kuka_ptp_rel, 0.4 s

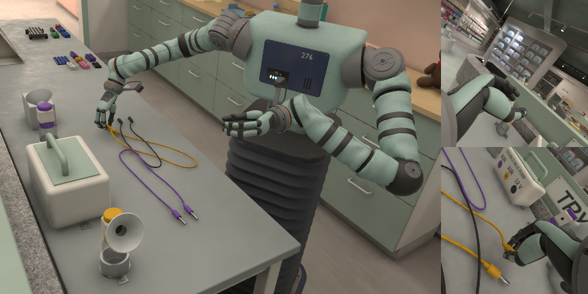R joints -42 50 32 110 89 -56 -4, 226 -556 44, 1 0 -100, 100 -2 1, 9, tips 14 27 104, 18 49 105, 3 49 105. L joints 48 34 -55 131 140 80 -53, 446 -35 314, 45 -89 -8, -89 -44 -6, 26, tips 13 -20 104, 18 -58 105, 3 -59 105. Torso joints 316. Base. Camera 1175 250 708, -80 -32 -51, -43 90 11

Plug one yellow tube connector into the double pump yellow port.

R: PTP_REL {A1 -0.65, A2 0.56, A3 0.80, A4 0.72, A5 0.53, A6 -0.34, A7 0.77}
R: GRIP(0.0)
R: SET_thumb({thumb_x 1.1, thumb_y 10.9, thumb_z -5.9})
R: SET_index({index_x -0.6, index_y -6.7, index_z -4.1})
R: SET_middle({middle_x 0.7, middle_y -3.6, middle_z -1.9})
L: GRIP(26.0)
